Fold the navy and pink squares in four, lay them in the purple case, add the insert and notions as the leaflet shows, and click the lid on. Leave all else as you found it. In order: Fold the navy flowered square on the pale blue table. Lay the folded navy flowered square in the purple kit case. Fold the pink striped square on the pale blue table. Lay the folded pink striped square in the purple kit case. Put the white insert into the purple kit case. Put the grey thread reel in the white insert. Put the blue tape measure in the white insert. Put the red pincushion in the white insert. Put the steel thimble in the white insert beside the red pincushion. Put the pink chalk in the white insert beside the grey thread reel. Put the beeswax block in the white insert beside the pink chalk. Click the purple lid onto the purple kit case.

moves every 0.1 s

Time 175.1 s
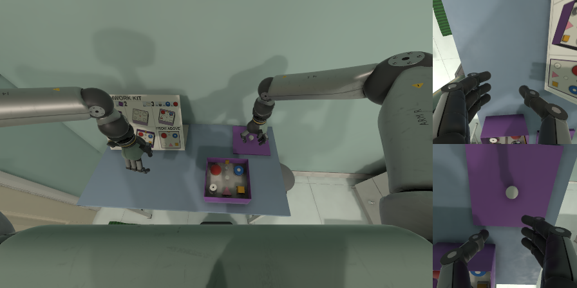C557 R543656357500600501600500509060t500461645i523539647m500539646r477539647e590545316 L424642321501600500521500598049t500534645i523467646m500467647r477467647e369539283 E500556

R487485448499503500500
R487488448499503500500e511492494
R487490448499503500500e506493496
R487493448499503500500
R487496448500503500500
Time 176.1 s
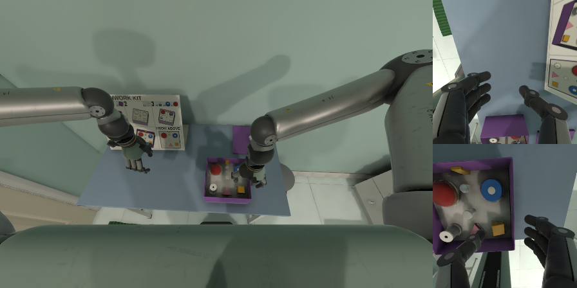C557 R529652302500600501600500498069t500456645i523543647m500542646r477543647e593544315 L424642322501600500521500598049t500534645i523467646m500467647r477467647e369538283 E500556

R495524478e486521507
R499524490e493519504
R501518497
R501515498
R501512499
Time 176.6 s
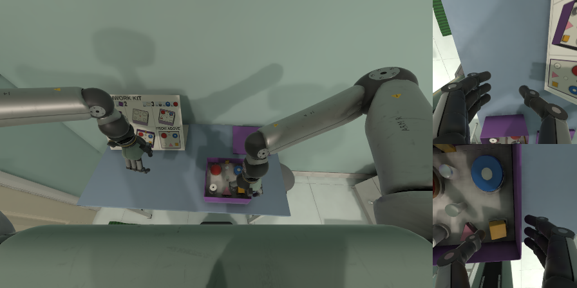C557 R528663298500600500600500497069t500456645i523543647m500542646r477543647e588553317 L424642321501600500521500598049t500534645i523467646m500467647r477467647e369539283 E500556

R501507499
hold
hold
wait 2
R502499499
R504500499
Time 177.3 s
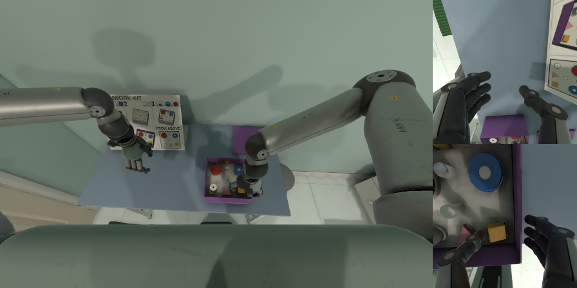C557 R529664298500600500600500497069t500456645i523543647m500542646r477543647e589554317 L424642322501600500521500598049t500534645i523467646m500467647r477467647e370539283 E500556

R505500500
R504500500
R503500499
R503500499
R503499499
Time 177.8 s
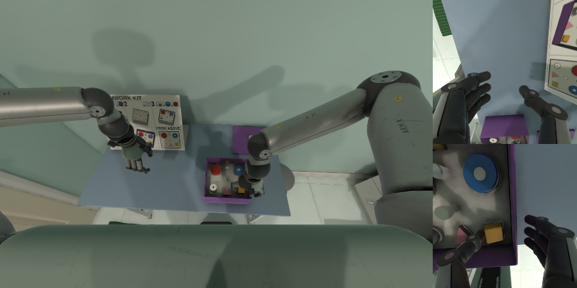C557 R530665298500600500600500497069t500455645i523543647m500542646r477543647e591554316 L424642322501600500521500598049t500534645i523467646m500467647r477467647e370539283 E500556

R503499499
hold
hold
R500499499
R499499499
R498499499
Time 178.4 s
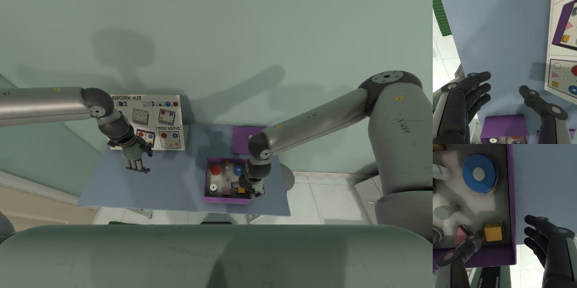C557 R531664298500600500600500497070t500455645i523543647m500542646r477543647e591554316 L424642322501600500521500598049t500534645i523467646m500467647r477467647e370539283 E500556

R497499499
hold
hold
hold
R501485499
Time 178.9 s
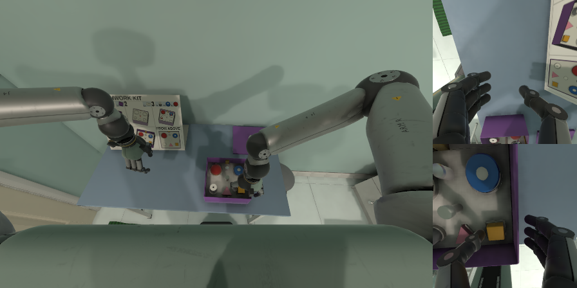C557 R530664298500600500600500497070t500455645i523543647m500542646r477543647e590554316 L424642322501600500521500598049t500534645i523467646m500467647r477467647e370539283 E500556

R501469501t500502500i500498500m500498500r500498500
R503461508t500505500i500495500m500495500r500495500
R505462518t500509500i500491500m500491500r500491500
R509475532t500511500i500489500m500489500r500489500e514477491
R511489544t500512500i500490500m500490500r500490500e513487492
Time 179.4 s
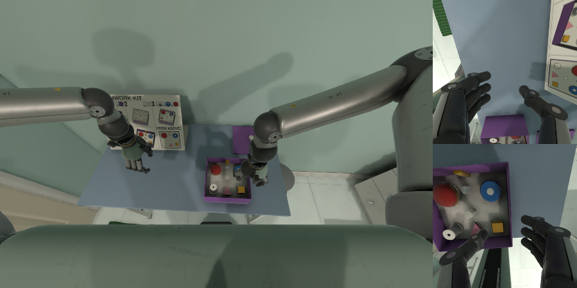C557 R532648307500600500600500497055t500462645i523535647m500535646r477535647e596541314 L424642322501600500521500598049t500534645i523467646m500467647r477467647e370539283 E500556

R513498548t500504499i500498500m500498500r500498500e510495494
R513500549500501500500t500501500i500499500m500499500r500499500e508498496
R513501549t500502500i500497500m500498500r500497500e502499499
R513502548t500504500i500498500m500498500r500498500e496501502
R512504547t500510498i500495499m500496499r500495499e493502504
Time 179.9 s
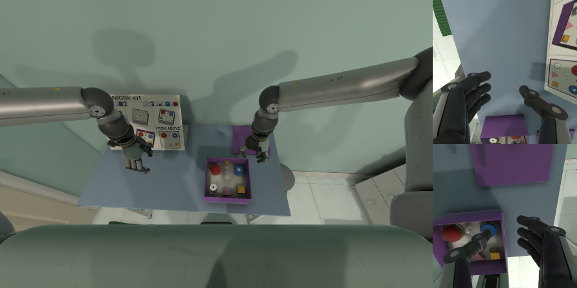C557 R538647334501600500600499496044t500468645i523529647m500530646r477529647e598539312 L424642321501600500521500598049t500534645i523467646m500467647r477467647e369539283 E500556

R511507544t500502500i500499500m500498500r500499500
R510511540t500504500i500497500m500497500r500497500
R510513538t500498501i500501501m500500501r500501501
R510515536i500501500r500501500
R510515536i500501500m500501500r500501500
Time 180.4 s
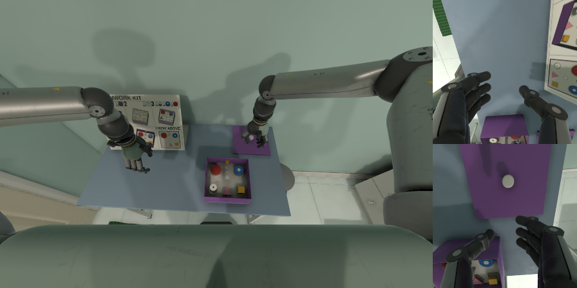C557 R543654356501600500600499496038t500472645i523528647m500528647r477528647e592543315 L424642321501600500521500598049t500534645i523467646m500467647r477467647e369539283 E500556

R509516535
R509516536t500499500
R509515534
R508513530501501501500
R505507518
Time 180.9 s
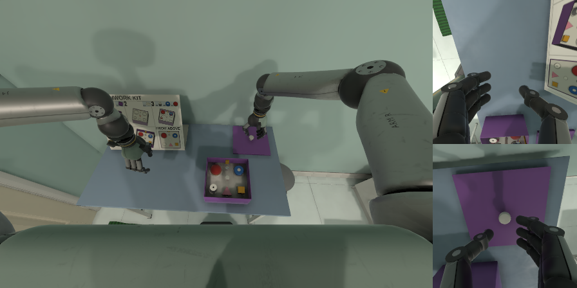C557 R547662375500600500600500496039t500471645i523528647m500528646r477528647e581552319 L424642321501600500521500598049t500534645i523467646m500467647r477467647e369539282 E500556

R502502505501500500500
hold
hold
hold
R501499499
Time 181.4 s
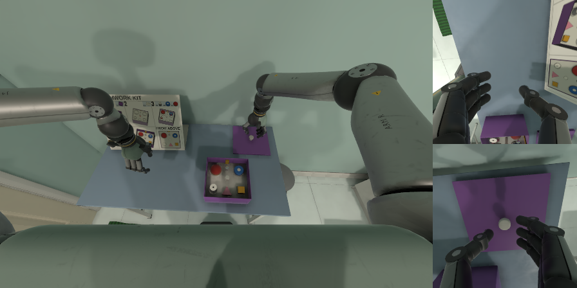C557 R547663377500600500600500496039t500471645i523528647m500528646r477528647e580552320 L424642321501600500521500598049t500534645i523467646m500467647r477467647e369539282 E500556

hold
hold
hold
R500510498
R500521499
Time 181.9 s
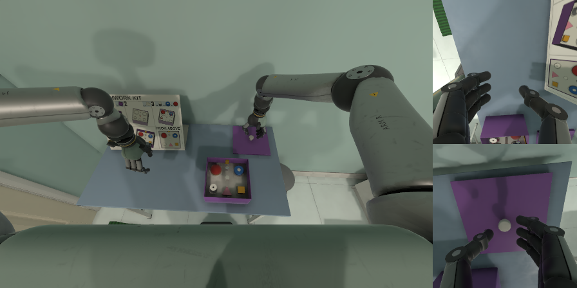C557 R547666377500600500600500496040t500471645i523528647m500528646r477528647e579553320 L424642321501600500521500598049t500534645i523467646m500467647r477467647e369539283 E500556

R500526499e490525501
R500522499500500500500t500502500i500498500m500499500r500498500
R501515498t500505500i500495500m500495500r500495500
R501506499t500509500i500491500m500492500r500491500
Rt500511500i500489500m500489500r500489500
